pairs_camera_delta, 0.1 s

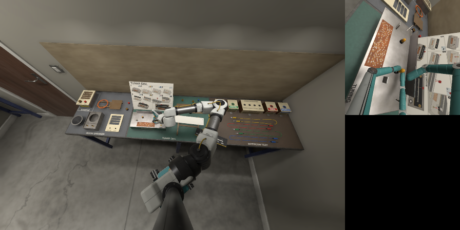R -171 15 1092, -52 -11 84, 33 -94 8, 14, tips 0 -11 200, 14 8 146, -11 7 200. Base. Head -35 62. Camera 1079, 0 -46 -89

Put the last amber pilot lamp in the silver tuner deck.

position x=-1 y=+4 z=+5 grip=-14 thumb thumb_x=+0 thumb_y=+4 thumb_z=-1 index index_x=+0 index_y=+0 index_z=+1 middle middle_x=+4 middle_y=-5 middle_z=-2 | head pan=+0.2 tilt=+0.0
